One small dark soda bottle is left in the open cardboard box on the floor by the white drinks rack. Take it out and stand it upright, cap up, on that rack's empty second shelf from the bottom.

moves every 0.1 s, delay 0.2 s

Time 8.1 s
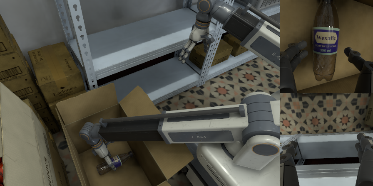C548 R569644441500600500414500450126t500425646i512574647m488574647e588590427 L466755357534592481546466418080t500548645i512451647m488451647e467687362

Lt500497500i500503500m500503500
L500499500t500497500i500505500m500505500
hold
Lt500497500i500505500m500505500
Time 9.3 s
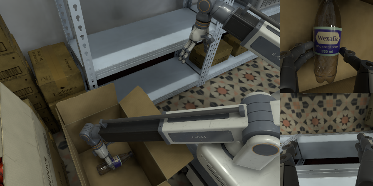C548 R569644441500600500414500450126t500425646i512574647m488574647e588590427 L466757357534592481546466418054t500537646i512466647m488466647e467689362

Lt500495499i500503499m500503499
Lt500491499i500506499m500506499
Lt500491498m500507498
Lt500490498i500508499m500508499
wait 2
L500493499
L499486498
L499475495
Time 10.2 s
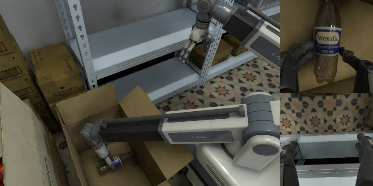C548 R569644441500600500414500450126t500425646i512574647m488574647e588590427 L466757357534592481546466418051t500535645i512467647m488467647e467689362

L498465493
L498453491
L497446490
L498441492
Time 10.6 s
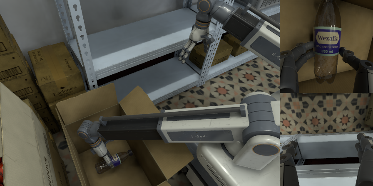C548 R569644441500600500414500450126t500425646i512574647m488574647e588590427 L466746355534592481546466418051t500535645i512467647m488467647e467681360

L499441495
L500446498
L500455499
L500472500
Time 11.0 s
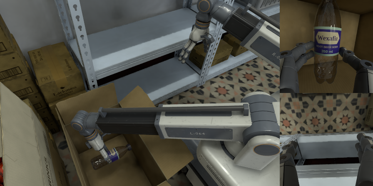C548 R569644441500600500414500450126t500425646i512574647m488574647e588590427 L465723352534592481546466418051t500535645i512467647m488467647e468662357

hold
hold
hold
hold
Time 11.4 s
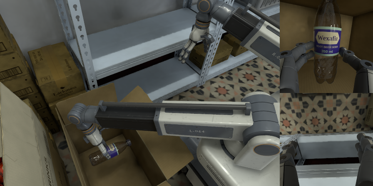C548 R569644441500600500414500450126t500425646i512574647m488574647e588590427 L465714352534592481546466418051t500535645i512467647m488467647e468652357

L498486503502499500500
L496471505504497500500
L494455507506495500500
L494447509507495500500
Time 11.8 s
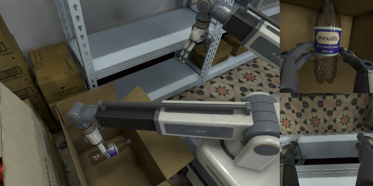C548 R569644441500600500414500450126t500425646i512574647m488574647e588590427 L464711352534592482547467418051t500535645i512467647m488467647e468651357

L495442510509495500500
L497442511509495501500
L499443512510494501500
L500443514511493501500
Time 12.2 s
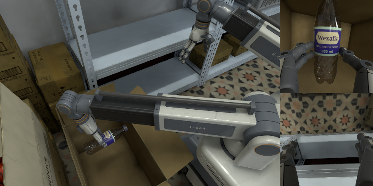C548 R569644441500600500414500450126t500425646i512574647m488574647e588590427 L462690356535594495552476418051t500535645i512467647m488467647e466634355

L501444517512493500500
L503445520512492500500
L505447523513492501500
L507449525515491501500
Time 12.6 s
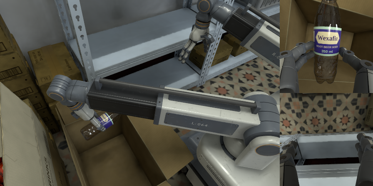C548 R569644441500600500414500450126t500425646i512574647m488574647e588590427 L462668363533594512560489421051t500535645i512467647m488467647e467615351

L510451528516491500500
L512453530517491499500
L514456532517491498500
L516459534518490497500
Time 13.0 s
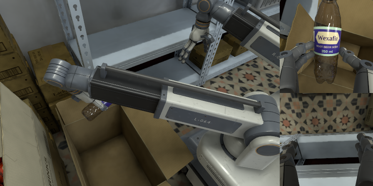C548 R569644441500600500414500450126t500425646i512574647m488574647e588590427 L465648374529589534569505428051t500535645i512467647m488467647e471599349

L518464536518490496500
L519468537518491495500
L519472538518492494500
L520474538518492494500
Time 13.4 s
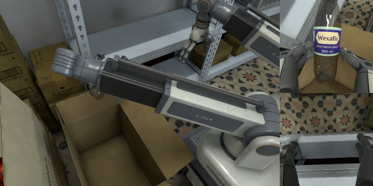C548 R569644441500600500414500450126t500425646i512574647m488574647e588590427 L471632389526577558579518441051t500535645i512467647m488467647e478592348

L520477539518492493500
L519479540518492493500
L517482541518493493500
L515483541518493492500
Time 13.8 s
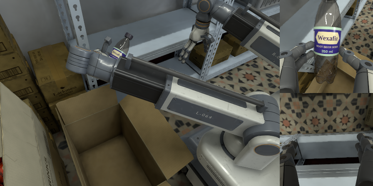C548 R569644441500600500414500450126t500425646i512574647m488574647e588590427 L479622405524558577586524455051t500535645i512467647m488467647e487592351

L515485542517493492500
L514486542517493491500
L514487542517493491500
L513488543517493491500
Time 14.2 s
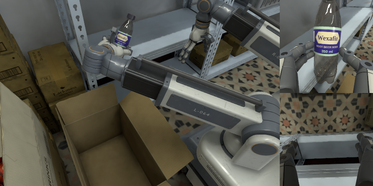C548 R569644441500600500414500450126t500425646i512574647m488574647e588590427 L484615422521536591592523469051t500535645i512467647m488467647e494598358

L513489543517493491500
L512491543517493491500
L513494543517493491500
L513497544517492491500
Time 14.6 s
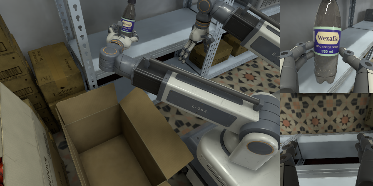C548 R569644441500600500414500450126t500425646i512574647m488574647e588590427 L489611440515511598597517483051t500535645i512467647m488467647e501606368

L513505544516492490500
L513514542515493490500
L511525533511494493500
L507531521507496495500
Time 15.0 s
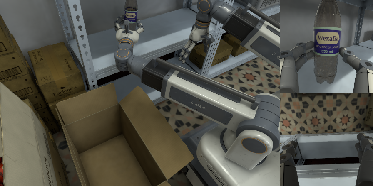C548 R569644441500600500414500450126t500425646i512574647m488574647e588590427 L493611458505487599600506496051t500535645i512467647m488467647e510617381

L503528509
L501521502
L501511499
hold
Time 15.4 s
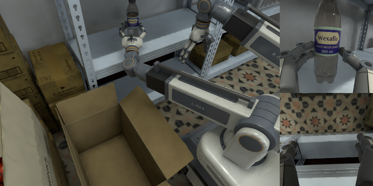C548 R569644441499600500414500450126t500425646i512574647m488574647e588590427 L495622465500478598600500500051t500535645i512467647m488467647e515631390

hold
hold
L500500500
L500502500
L501504500
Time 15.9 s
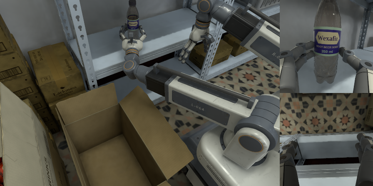C548 R569644441500600500414500450126t500425646i512574647m488574647e588590427 L496624465500478598600500500051t500535645i512467647m488467647e515634389

L501504500
L501503500
L500503500
L500502499
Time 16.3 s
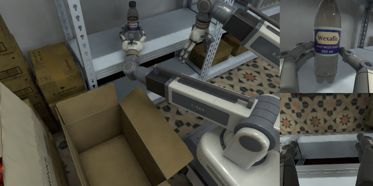C548 R569644441500600500414500450126t500425646i512574647m488574647e588590427 L496626465500478598600500500051t500535645i512467647m488467647e515635390

L500502499
L501502499
L501503500
L501503500
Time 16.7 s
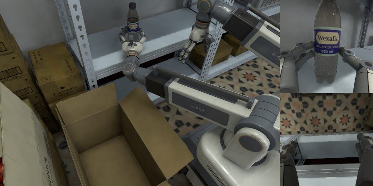C548 R569644441500600500414500450126t500425646i512574647m488574647e588590427 L495628465500478598600500500051t500535645i512467647m488467647e515636390

L500502500
L500498500
hold
hold
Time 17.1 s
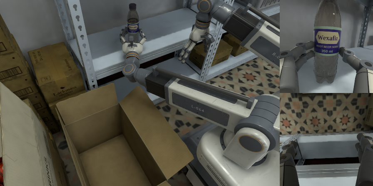C548 R569644441499600500414500450126t500425646i512574647m488574647e588590427 L496629465500478598600500500051t500535645i512467647m488467647e515637390

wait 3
Lt500493499i500506499m500506499
Lt500498500i500502500m500502500
Lt500501500i500499500m500499500
Lt500502500i500498500m500498500
Lt500503500i500496500m500496500
Lt500504500i500496500m500496500
Lt500510500i500489500m500489500
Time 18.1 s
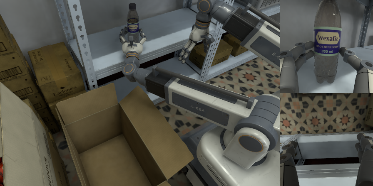C548 R569644441500600500414500450126t500425646i512574647m488574647e588590427 L495628465500478598600500500055t500537646i512465647m488465647e515637390

hold
hold
hold
L501499499t500504500i500496500m500496500
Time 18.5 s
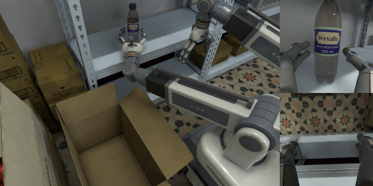C548 R569644441500600500414500450126t500425646i512574647m488574647e588590427 L495628465500478598600500500074t500546646i512455647m488455647e515637390

L501499493
L500498485t500504500i500496500m500496500
L500497472t500504500i500496500m500496500
L500495461i500496500
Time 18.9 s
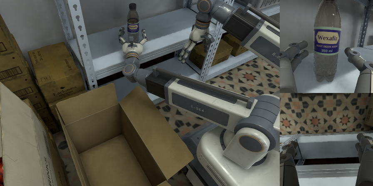C548 R569644441500600500414500450126t500425646i512574647m488574647e588590427 L496628464500478598600500500081t500550646i512452647m488451647e515637389

L500493454t500504500i500495500m500495500
L500491455m500497500
L500491463t500504500i500496500m500495500
L500492474
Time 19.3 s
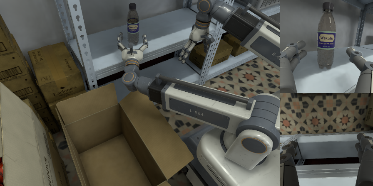C548 R569644441500600500414500450126t500425646i512574647m488574647e588590427 L496627448500478598600500500091t500554646i512447647m488447647e517636377

L500495487
hold
hold
hold
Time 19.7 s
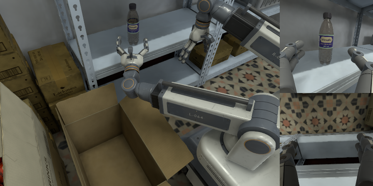C548 R569644441500600500414500450126t500425646i512574647m488574647e588590427 L496625439500479598600500500097t500557646i512444647m488443647e518633367

hold
L501499499
hold
hold
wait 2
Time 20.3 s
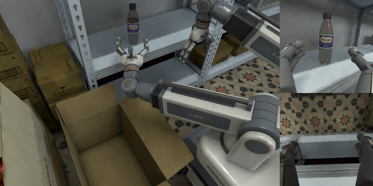C548 R569644441500600500414500450126t500425646i512574647m488574647e588590427 L496625439500478598600500500097t500557646i512444647m488443647e518633367

hold
hold
hold
L500498500
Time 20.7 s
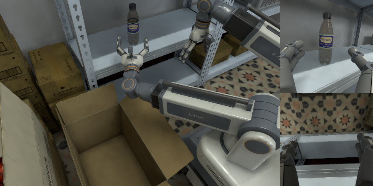C548 R569644441500600500414500450126t500425646i512574647m488574647e588590427 L496625439500478598600500500097t500557646i512444647m488443647e518633367

hold
hold
hold
hold
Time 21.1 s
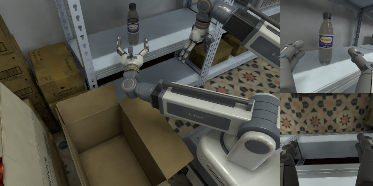C548 R569644441500600500414500450126t500425646i512574647m488574647e588590427 L496625439500478598600500500097t500557646i512444647m488443647e518633367

done
